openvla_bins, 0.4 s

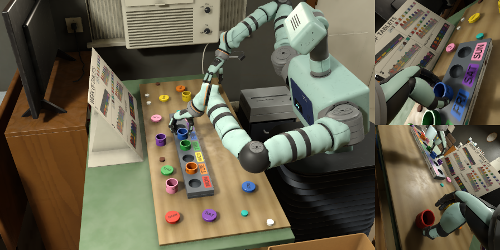R 117 -178 1654, 1 82 57, -77 37 -51, 55, tips 13 6 104, 18 73 106, 3 73 105. L -18 24 1380, 1 82 58, 96 15 -23, 31, tips 13 -16 104, 19 -60 105, 3 -61 105. Base. Camera 871, -1 -82 -57

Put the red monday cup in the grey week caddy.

128 128 128 128 128 128 174 128 128 128 128 128 128 128 128 128 128 133 131 128 128 128 52 128 128 128 128 128 128 128 128 128 128 128 128
